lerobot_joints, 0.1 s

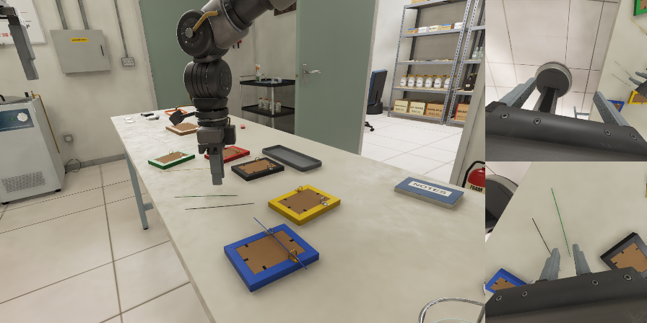R joints 93 57 -116 103 -67 -3 -110, 463 -427 52, -1 0 -100, 90 -43 -1, 26. L joints 136 -17 -124 91 -39 42 -155, 448 -89 295, 0 0 -100, 0 -100 0, 110. Torso joints 796. Camera -53 -299 293, 87 -32 -37, -36 -93 -6
{"right_j1.pos": 93.4, "right_j2.pos": 57.2, "right_j3.pos": -116.2, "right_j4.pos": 103.3, "right_j5.pos": -66.9, "right_j6.pos": -3.1, "right_j7.pos": -109.7, "right_grip.pos": 23, "left_j1.pos": 135.8, "left_j2.pos": -17.0, "left_j3.pos": -123.8, "left_j4.pos": 91.1, "left_j5.pos": -38.8, "left_j6.pos": 42.4, "left_j7.pos": -155.4, "left_grip.pos": 100, "t1.pos": 796.0}

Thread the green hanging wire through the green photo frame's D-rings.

{"right_j1.pos": 89.9, "right_j2.pos": 56.6, "right_j3.pos": -116.7, "right_j4.pos": 101.0, "right_j5.pos": -63.8, "right_j6.pos": -5.0, "right_j7.pos": -111.4, "right_grip.pos": 23, "left_j1.pos": 135.8, "left_j2.pos": -17.0, "left_j3.pos": -123.8, "left_j4.pos": 91.2, "left_j5.pos": -38.8, "left_j6.pos": 42.4, "left_j7.pos": -155.3, "left_grip.pos": 100, "t1.pos": 796.0}
